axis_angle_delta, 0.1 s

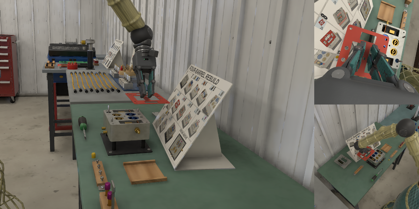R 730 -193 172, 0 -50 -86, -100 -1 0, 17. Base. Camera 447 -1247 413, 29 92 -26, 96 -28 6

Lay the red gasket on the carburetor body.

position: -1.0 -0.8 -0.1; gripper: 0.0
base: 0.0 0.0 0.0
